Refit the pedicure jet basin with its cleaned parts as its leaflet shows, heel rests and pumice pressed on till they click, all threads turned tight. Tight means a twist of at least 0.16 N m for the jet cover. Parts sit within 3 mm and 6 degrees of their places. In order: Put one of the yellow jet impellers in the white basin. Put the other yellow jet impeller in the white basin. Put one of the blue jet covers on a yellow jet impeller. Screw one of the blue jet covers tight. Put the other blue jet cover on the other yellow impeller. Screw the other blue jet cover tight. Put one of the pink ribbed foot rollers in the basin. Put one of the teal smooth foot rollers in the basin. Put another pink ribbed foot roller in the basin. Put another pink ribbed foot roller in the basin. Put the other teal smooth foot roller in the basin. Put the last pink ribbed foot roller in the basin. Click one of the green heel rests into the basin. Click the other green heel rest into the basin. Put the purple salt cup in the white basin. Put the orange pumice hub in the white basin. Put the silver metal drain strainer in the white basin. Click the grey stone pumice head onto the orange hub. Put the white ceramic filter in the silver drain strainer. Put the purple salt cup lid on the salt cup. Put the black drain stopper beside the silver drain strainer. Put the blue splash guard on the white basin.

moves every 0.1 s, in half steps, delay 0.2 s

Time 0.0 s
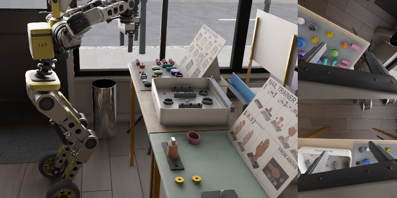C525 R478627665500600500461500592110e432586611 L482639765500600500461500592110e428600809

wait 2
L500500496498498500500
L498500490492494500500
L499500484488490500500e496496506
L497498478484486499500e494496510
L495496472478482501500e494500512
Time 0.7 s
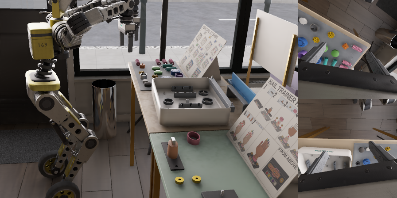C525 R478627665500600500461500592110e432586611 L482639763500600495457505590110e427600810

L495494466472476503500e492500514
L495490460468472505500e489498516
L494484454464468507500e487498520
L492476450460462513500e485500522
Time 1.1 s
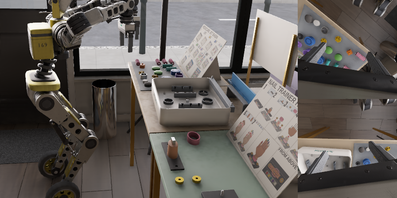C525 R478627665500600500461500592110e432586611 L481638755501597475442521579110e425600813

L492468450455458517500e485498522
L492458448449454522500e483500525
L494448448445450528500e481502527
L498438452443446536500e479502527
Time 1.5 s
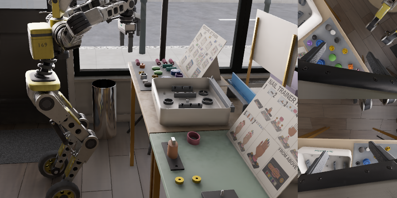C525 R478627665500600500461500592110e432586611 L479631744503583445418534546110e422599818

L501426460439444544500e479504527
L507416468436442552500e475502529
L515410482432442560500e473502529
L522406497428442568500e469500531
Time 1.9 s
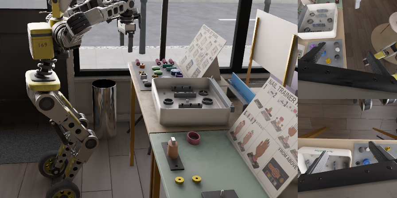C525 R478627665500600500461500592110e432586611 L480615734512552416401512494110e417599824

L532406515423444576500e469504531
L541408533419446581500e469504529
L548420554417448587500
L554434572413450591500
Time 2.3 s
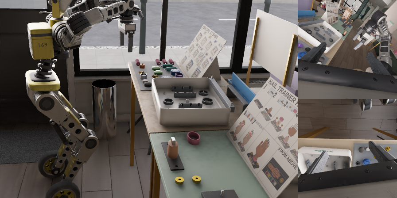C525 R478627665500600500461500592110e432586611 L486594737534511407424446466110e410599830

L555454590409452593500
L555478604405454595500
L550502614401454595500
L540526617401454593500
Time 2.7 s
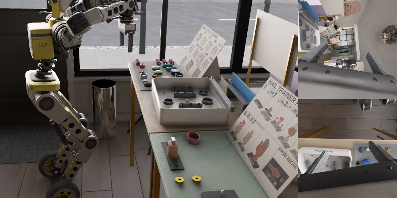C525 R478627665500600500461500592110e432586611 L498584756568488427490401507110e402601837

L520542613401456589500
L499546606405456581500e451494520
L484552608416452573500e447488518
L472562611430446566500e448484514
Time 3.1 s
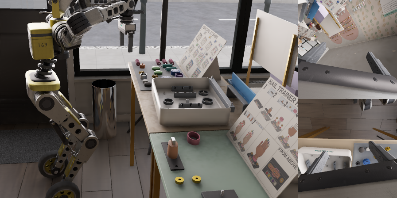C525 R478627665500600500461500592110e432586611 L503592781592501462532444577110e392601842

L456574609444444564500e450484510
L441580598456448563500e452488508
L429582586468454559500e458492507
L421580575480460557500e464494505
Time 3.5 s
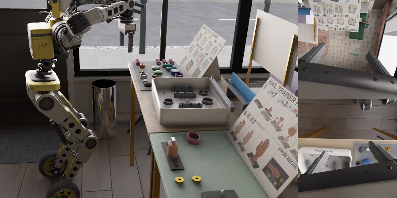C525 R478627665500600500461500592110e432586611 L493607805593537493508498600110e380598844

L414574561488466556500
L408566549490472554500
L405558539490476554500
L403550527490482552500
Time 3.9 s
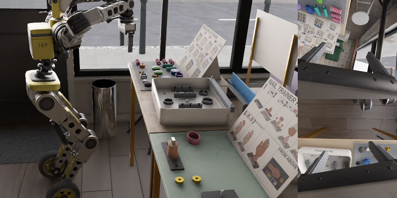C525 R478627665500600500461500592110e432586611 L474624819570571508479509597110e372598846

L403542517492486548500e476496501
L406532511493490544500e478496499
L412522505493492542500e482500501
L420518503493494538500e484502501
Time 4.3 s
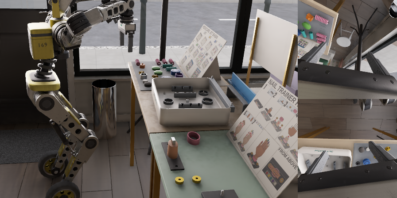C525 R478627665500600500461500592110e432586611 L452633823539592509465506594110e366598846

L428512500493498534500e484502501
L436506500493500530500e488500500
L446502498495500524500
L456502499495500520500
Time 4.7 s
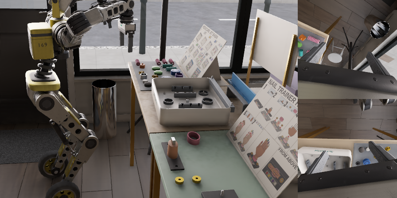C525 R478627665500600500461500592110e432586611 L435636823514599503461502592110e363599846

L466500499495500516500
L476498499498500512500
L486500500
L494500500500500502500
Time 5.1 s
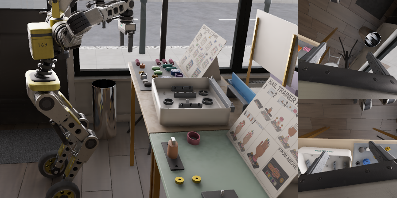C525 R478627665500600500461500592110e432586611 L427636822501600500461500592110e361600846

hold
hold
hold
B500500498
B500500492
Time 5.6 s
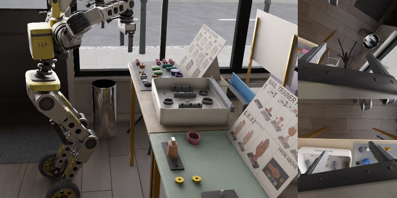C525 R478627665500600500461500592110e432586611 L426636822500600500461500592110e361600846

B500500484
B500500476
B500500468
R500500498 B500500461
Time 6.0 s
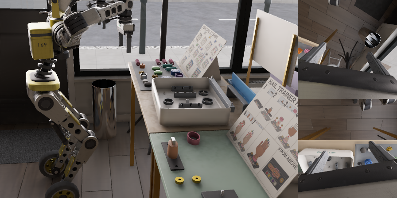C525 R476627660500600500465500594110e427586608 L431636820500600500465500594110e367600847

L502500498 B500500455
B500500449
B500500444
R498500500 B500500438
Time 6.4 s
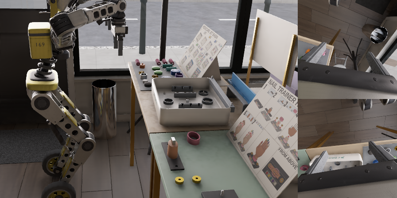C525 R467627647500600500478500598110e412586602 L444636811500600500478500598110e384600847

L500500500500502500500 B500500433
B500500429
B500500426
B500500423
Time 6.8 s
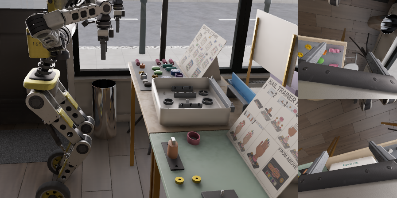C525 R450627630500600500499500600110e387587597 L462636795500600500499500600110e410600842

R499500498 B500500420
B500500418
B500500418
B500500418
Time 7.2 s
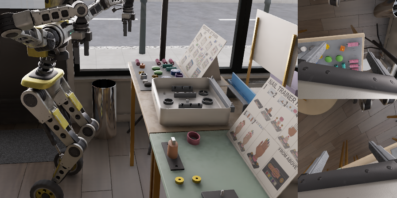C525 R426627614500600500523500597110e357587598 L478636771500600500524500597110e439600830

L500500500 B500500419
B500500421
B500500423
B500500425
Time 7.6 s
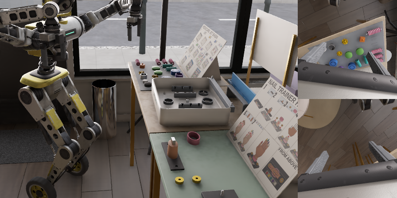C525 R398627605500600500547500589110e327587606 L487636744500600500547500588110e465600810

B500500428
B500500433
B500500438
R502500501 B500500443
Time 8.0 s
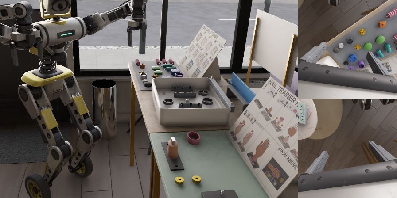C525 R372627602500600500565500576110e304587619 L490636719500600500565500576110e483600788

B500500448
B500500455
B500500462
B500500469
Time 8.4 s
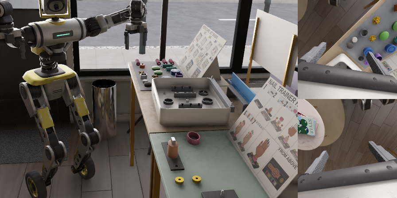C525 R354627604500600500576500565110e289587632 L489636700500600500577500564110e493600770

L501500503 B500500475
B500500483
R502500499 L501500502500498500500 B500500491
B502500497
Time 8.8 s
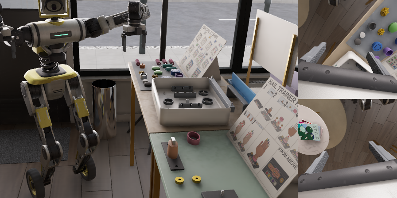C525 R345627606500600500581500558110e282587639 L487636692500600500581500558110e496600761

L500500500 B508500500
B517500501
B527500500
B536500500
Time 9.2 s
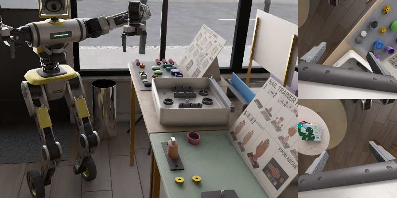C525 R346627604500600500581500558110e284586636 L489636689500600500581500558110e499600758

B544500500
B551500500
B557500500
B561500500
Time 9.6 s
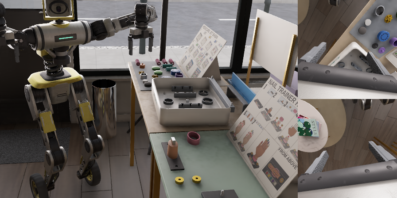C525 R357627588500600500581500558110e295586621 L500636673500600500581500558110e509600742

B565500500
B567500501
B567500501
B566500500
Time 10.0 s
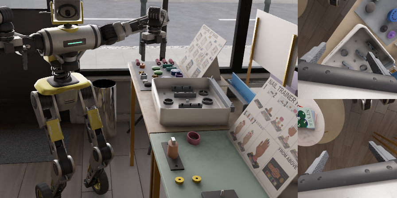C525 R374627565500600500581500558110e312586598 L516636650500600500581500558110e526600719

B565500500
B562500500
B556500500
B550500500
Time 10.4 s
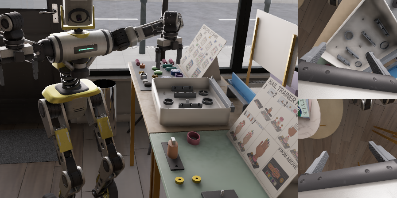C525 R391627541500600500581500558110e329586574 L533636627500600500581500558110e543600696

B544500500
B536500500
B527500501
B518500501
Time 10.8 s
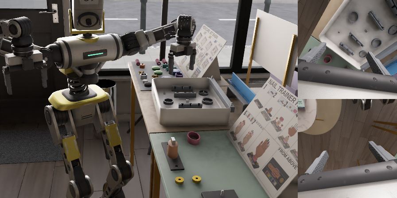C525 R403627525500600500581500558110e340586558 L545636610500600500581500558110e554600680

B508500500
B502500504
B499500515
B500500528
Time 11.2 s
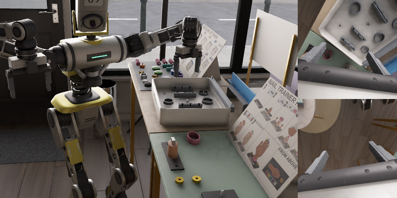C525 R406627521500600500581500559110e343586554 L548636607500600500581500559110e557600676

R502500501 B500500541
L501500503 B501500552
R502498501 B500500561
B500500568
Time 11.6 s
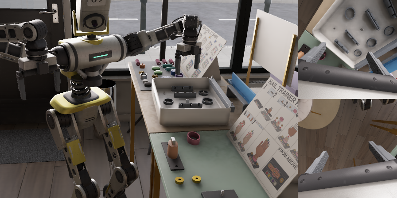C525 R420627519500600500574500568110e353586544 L550636621500600500573500568110e551600691

R502500501 B500500572
B501500574
B500500573
B500500569
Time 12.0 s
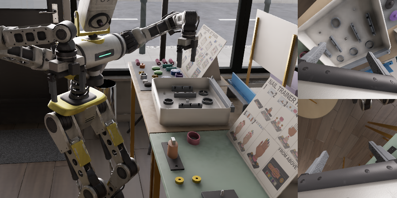C525 R445627518500600500557500582110e376586528 L550636646500600500557500582110e536600715

B500500562
B500500554
B500500544
R499500499 B500500532
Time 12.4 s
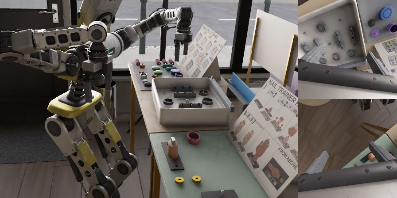C525 R468627522500600500540500592110e397586518 L546636668500600500540500592110e518600732

B500500519
L500500497
R497500500
hold
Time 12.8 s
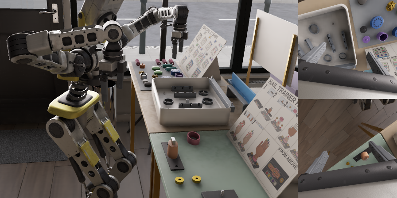C525 R475627525500600500534500594110e405586516 L543636675500600500533500594110e512600738

hold
hold
E503500
E520502
E548504
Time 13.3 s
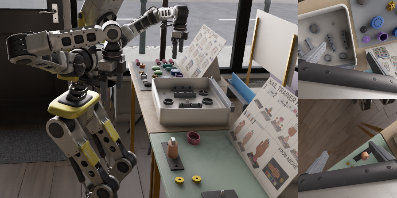C525 R475627524500600500534500594110e404586516 L543636675500600500534500594110e512600737

E582507
E611510
E632512
E643512
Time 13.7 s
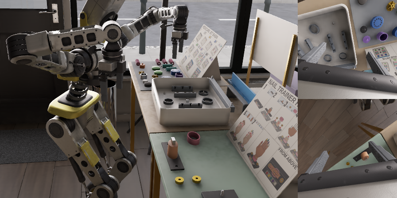C525 R475627524500600500534500594110e404586516 L543636675500600500534500594110e512600737

E641512
E627511
E602509
E569506
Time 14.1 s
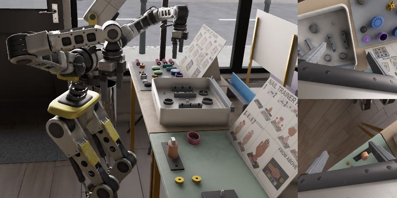C525 R475627524500600500534500594110e404586516 L543636675500600500534500594110e512600737

hold
hold
hold
hold
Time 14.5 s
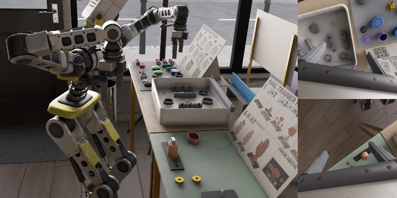C525 R475627524500600500534500594110e404586516 L543636675500600500534500594110e512600737

hold
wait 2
L489510519
L477522540
L466532559500502500500
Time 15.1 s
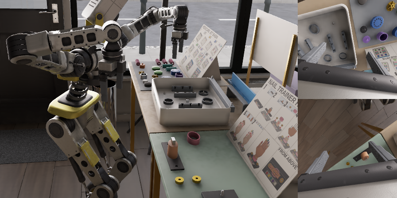C525 R475627524500600500534500594110e404586516 L542637677500600500534500594110e511601739

L458538571
L453542577
L452542579
L452544579500502500500
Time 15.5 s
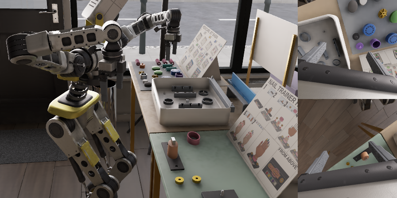C525 R475627524500600500534500594110e404586516 L534645691501600500535500594110e498615749

L451544581499502502460e402572525
L449544580501502503460e392556518
L448544579502500501460e380538510
L448544577502500501479e373520503
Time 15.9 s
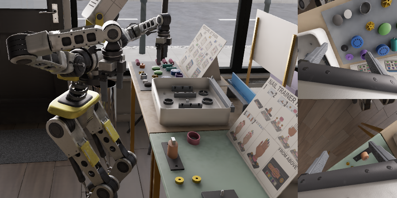C525 R475627524500600500534500594110e404586516 L523655709500600499536501593072e477632755

L448544579502502501500e369500492
L448544577e366482484
L447542577e375464475
L447540575e394450468
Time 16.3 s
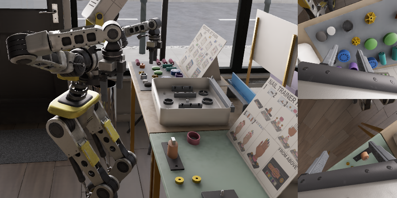C525 R475627524500600500534500594110e404586516 L511665726500600499536501593051e448633753

L449538571e410458465
L457534559500502500500
L470524546
L485514524
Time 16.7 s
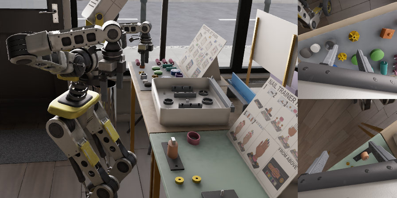C525 R474627524500600500534500594110e404586516 L500673741500600499537501593051e428625746

hold
L500500500
hold
L500506500
L502536501e502492501
